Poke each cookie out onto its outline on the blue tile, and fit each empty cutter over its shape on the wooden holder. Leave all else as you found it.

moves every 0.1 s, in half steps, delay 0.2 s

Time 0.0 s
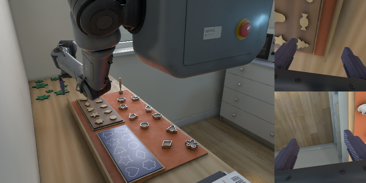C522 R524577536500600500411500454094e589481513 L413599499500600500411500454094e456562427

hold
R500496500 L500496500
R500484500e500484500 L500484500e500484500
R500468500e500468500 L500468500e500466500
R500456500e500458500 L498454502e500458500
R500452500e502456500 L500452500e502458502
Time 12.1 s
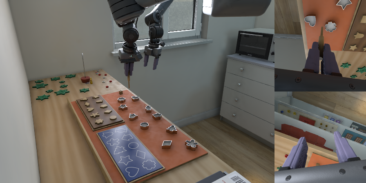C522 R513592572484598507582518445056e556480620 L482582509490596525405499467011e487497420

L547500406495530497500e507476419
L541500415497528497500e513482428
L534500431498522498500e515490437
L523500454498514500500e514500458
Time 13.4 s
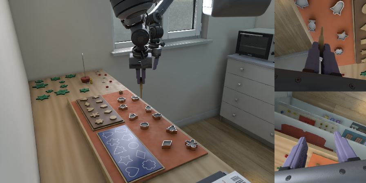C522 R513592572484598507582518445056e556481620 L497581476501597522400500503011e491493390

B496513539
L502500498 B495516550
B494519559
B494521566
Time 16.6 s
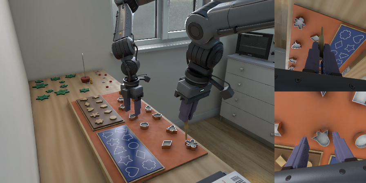C522 R487613466500600501575501434050e483496523 L529581394487597518419500442011e576493322

R498506500
R498514500
R500522500
R500524500
R500518500498500500500
R500512500
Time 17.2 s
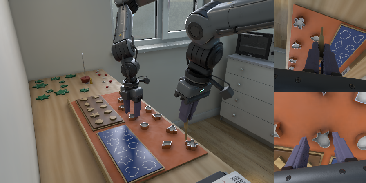C522 R486616466500600501575500434050e483498522 L529581394487597518419500442011e576493322

hold
hold
R500500500
hold
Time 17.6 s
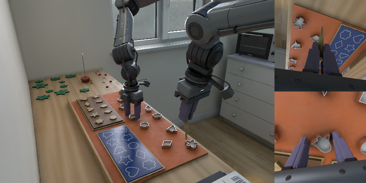C522 R486619466500600500575500434050e484499522 L529581394487597518419500442011e576493322

R500500500500500500460
R500500500500500500460
R500500500500500500460
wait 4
R500500498500500500460
R500500498500500500490
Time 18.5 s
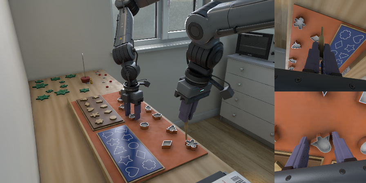C522 R486619466500600500575500434042e484499522 L529581394487597518419500442011e576493322

R500500500500500500490
R500500500500500500490
hold
R500500500
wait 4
R500482500
R500466500 L498500502
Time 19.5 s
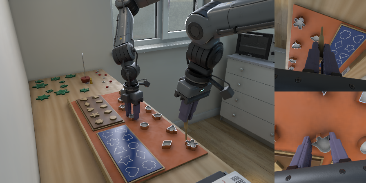C522 R486619466500600500575500434038e484499522 L529581394487597518419500442011e576493322

R495460495500490500500 L492502510501496504500
R491462488500474500500 L484506520504488509500
R482472473502448500500e485478470 L470512541508478517500
R473486461502424500500e481478451 L455518559511468524500
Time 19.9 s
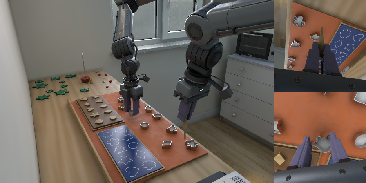C522 R486613466500600499577500436038e483496524 L529581395486597518419499441011e575494322

R466494456500414500500e484484444 L444518565512464528500
R468500456500412500500e486484444 L443518566513462530500
R468500456500410500500e487484441 L441520566513462532500
R468500454500410500500 L442520564513462532500
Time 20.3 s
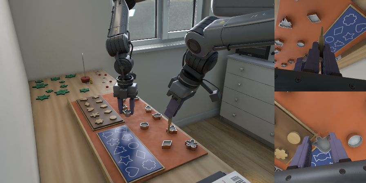C522 R480609457500600500600500491038e480492515 L518585409463591520438492422011e574502326

R468500454500410500500e496498452 L439518560513460530500e484550548
R468500454500410500500 L437518559513460530500e466534559
R466498456498410502500e501502455 L434518555513462530500e450520570
R468500454498410500500e503504456 L432518547513462530500e438510583
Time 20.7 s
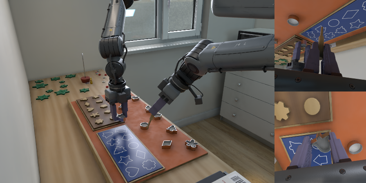C522 R472609447500600500582500557038e478490503 L504589423438578513466489407011e571515336

R468506456500410500500e504510454 L427518540511462532500
R468508456500412502500e507508447 L427516532511464530500
R474512463500424500500 L433512521510468527500
R479516470500440500500 L442510508509474521500
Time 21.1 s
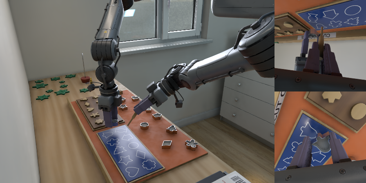C522 R465610437500600500526500596038e478491492 L489594433421561499497494400011e559519354

R488516482500462500500 L464506502505484513500
R494512491498480500500 L484502499504492507500
R497508497 L493500497
hold
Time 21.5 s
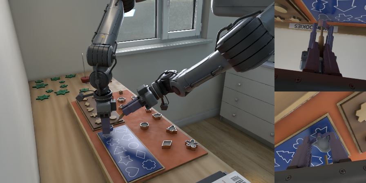C522 R461613431500600500487500599038e480492482 L479595435414550488514500401011e554521370

hold
hold
R500504500 L494506499
R500508500 L487514499
R500510500 L487518499
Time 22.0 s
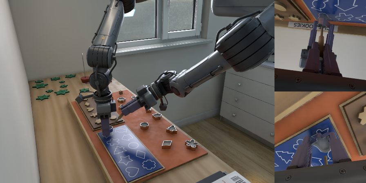C522 R461614431500600499486500599038e481492481 L478595435414550488514501401011e554521370

R498508500 L487518499
R498506500 L487518497
L487516497
L487512499
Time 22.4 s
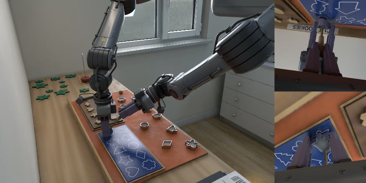C522 R461616431500600500486500599038e481494481 L476598434414550488514501401011e554523373

L490510500
hold
hold
L500500498
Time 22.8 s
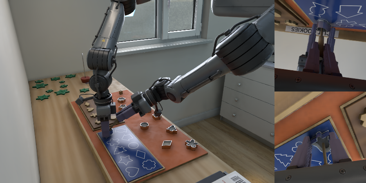C522 R461616431500600500486500599038e481494481 L473602434414550488514500401011e555525375

hold
L500498500
L511488502
R500498500 L521476504
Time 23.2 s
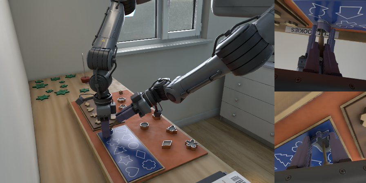C522 R461616431500600500486500599038e481494481 L473602434414550488514501401011e555525375

R500490498 L532468505
R500480500502502500500 L536462505
R498470509502512500500 L539468500498504500500
R494466522500526500500 L540478494498508500500
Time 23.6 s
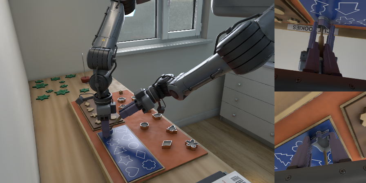C522 R461615431500600500486500599038e481494481 L477597435414550488514501401011e554522372

R489478543500552500500 L537486482500510500500
R485492563500574500500 L535490472500512500500e488460462
R485500573500586500500 L533492464500512500500
R483500575500590500500 L531494463500512500500
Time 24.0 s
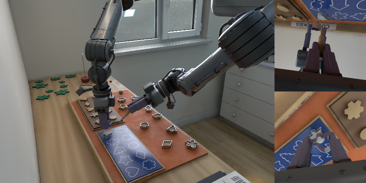C522 R460609434500600500501500600038e479490488 L485592434414550491510500401011e553517365

R482500576500590500500 L528498457500510500500
R482500576500588500500 L525498456500510500500
R482500576500590500500 L523500456500512500500e509478465
R483500573500590500500 L523500456500512500500e518488459
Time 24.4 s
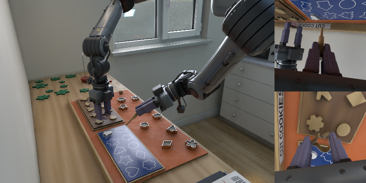C522 R456609452500600500569500572038e479493506 L493590424413550500500500400011e551507357

R485502573500588498500 L523502454500512500500e529500453
R483500573500590500500 L519502455500512500500e538506447
R482500576500590500500 L521502455500510500500e542504446
R482500576500590500500 L521502455500512502500e544500448
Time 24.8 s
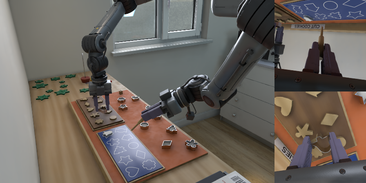C522 R452609469500600500599500511038e482495520 L498590414414550508491500400011e554504347

R483500575500590500500 L519502455500512502500e544496450
R483500573500588500500 L517502455500510500500e545494453
R483502573500588500500 L514504460500510500500e544496458
R482502569500586500500 L512504469500508500500e541500464
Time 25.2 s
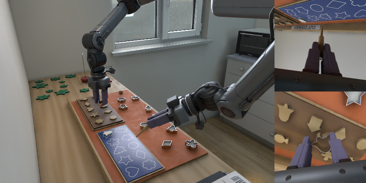C522 R448609486500600500583500444038e486496532 L503591404415549516482500402011e564504336

R485506563500576500500 L508502480500506500500e533504474
R488508550500560500500 L502500491e523504485
R492508530500538500500 L499500496
R495506515500518500500
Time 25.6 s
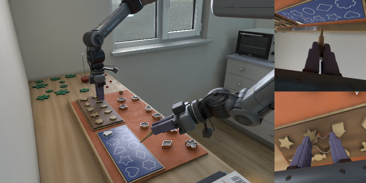C522 R445609500500600500539500408038e490497540 L505591397416550520477500403011e573504328

R499508504500506500500 L500500500
R500512502
hold
R500502500
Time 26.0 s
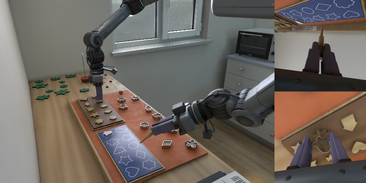C522 R443611506500600500515500401038e491497541 L505591396416549521476500403011e574504327

hold
hold
R500502500
R500506500500502500500
R500510500
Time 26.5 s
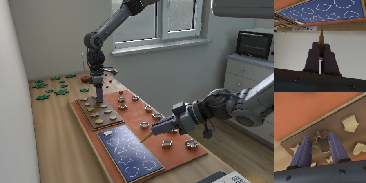C522 R443612506500600500515500401038e491498540 L505591397416549521476500403011e574504327

R500510500
R500510500
R500510500
R500508500
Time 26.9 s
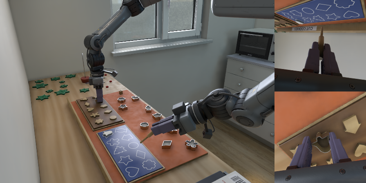C522 R443614506500600500514500401038e491499539 L505591397416549521476500403011e574504327

hold
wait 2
R500500500500500500515
hold
hold
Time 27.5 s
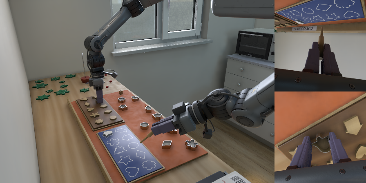C522 R443616506500600500514500401038e491500539 L505591397416549521476500403011e574504327

hold
hold
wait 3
R500484500
R502468500
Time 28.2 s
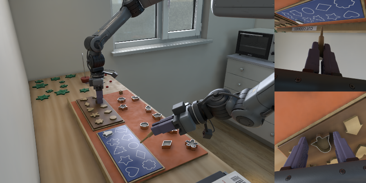C522 R443616506500600500514500401053e491500539 L505591397416549521476500403011e574504327

R510466492500498500500
R528476478500496500500
R555488453500492500500e503488512
R580496434500488500500
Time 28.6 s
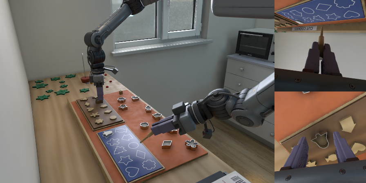C522 R445610505500600500515500401053e492497542 L505591397416549521476500403011e574504327

R594500424500486500500
R596502422500486500500
R596502422500488498500
R596500422500488498500e489518470
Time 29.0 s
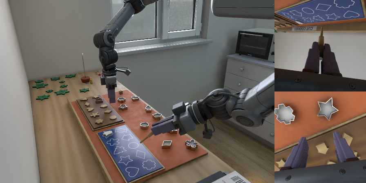C522 R463609490499600500524500403053e493497543 L505591397416550521476500403011e574504327

R596500422500486500500e488522462
R596500422500486500500e486526454
R598502424500486498500
R596500422500486500500
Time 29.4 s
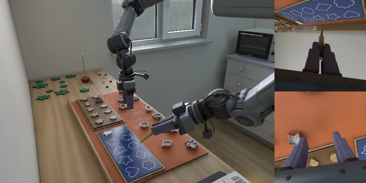C522 R484609472499600500533500406053e491501537 L505591397416549521476500403011e574504327

R596500422500486500500
R596500422500486500500
R594500424500488500500e498538404
R592502425500488498500e503534399
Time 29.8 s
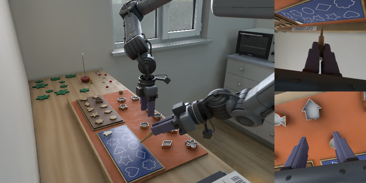C522 R506609455499600500543500410053e488509523 L505591396416550521476500403011e574504327

R578508434500488500500
R565516449502490500500
R540518469
R519516484500498500500
